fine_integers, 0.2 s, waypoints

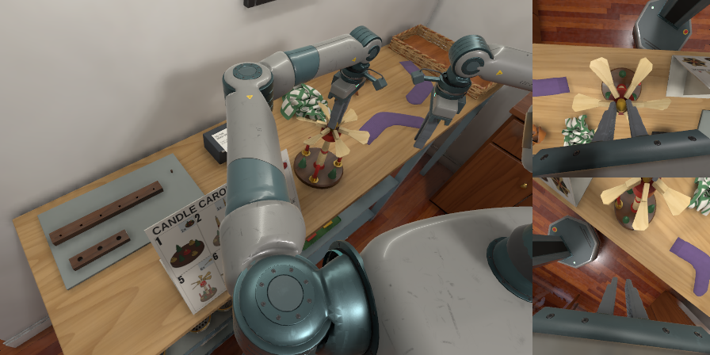R 496 -290 296, -4 -7 -100, 85 -53 1, 19. L 646 -96 244, 1 0 -100, -65 76 -1, 23. Base. Camera -1 299 885, 57 -17 -80, -18 -98 9
49578,-28988,29621,27091,15025,-1014,1874,64631,-9620,24382,-10792,29469,-100,2339,0,0,0

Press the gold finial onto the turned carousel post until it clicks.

49729,-28936,29577,27006,15152,-1024,1874,64682,-9552,24011,-10832,29484,-114,1290,2,0,3
